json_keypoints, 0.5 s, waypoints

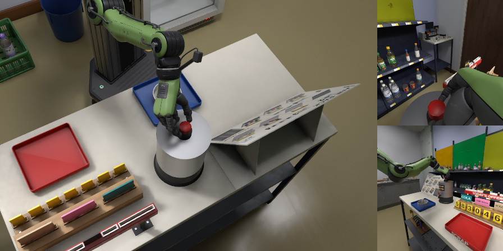R 647 -458 1113, 54 10 -83, 19 -98 0, 23, tips 15 20 124, 15 74 125, 6 43 74, -10 40 66. Base. Camera 918 -890 2058, -24 41 -88, 76 64 9
{"arm": {"points": [581.8, -469.8, 1212.4, 643.1, -436.5, 1112.5, 651.2, -478.7, 1112.6], "thumb": [15.4, 20.4, 124.1], "index": [14.9, 73.8, 124.9], "middle": [6.4, 43.0, 73.7], "ring": [-9.8, 40.1, 65.9]}, "base": [0.0, 0.0, 0.000]}

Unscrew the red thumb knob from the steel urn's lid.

{"arm": {"points": [583.2, -469.4, 1212.2, 644.9, -435.7, 1112.5, 653.1, -478.3, 1112.6], "thumb": [15.5, 20.2, 124.1], "index": [15.5, 74.2, 124.7], "middle": [6.4, 43.2, 73.3], "ring": [-9.8, 40.6, 65.0]}}
